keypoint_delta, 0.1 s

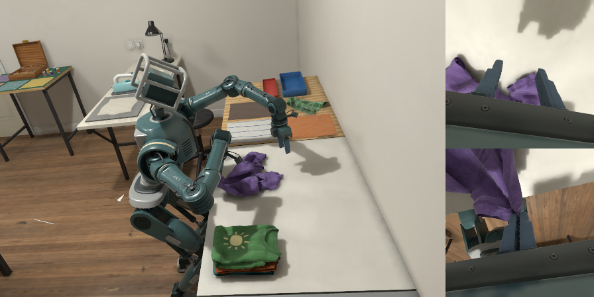R -157 852 1174, -30 95 2, -7 0 -100, 3. L 161 839 1340, 10 100 -1, 32 -4 -95, 51. Base. Camera 950, -7 51 86, 99 14 0

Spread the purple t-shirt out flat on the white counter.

R500500500500500504499500495 L494511486503501508487501492 B500500500
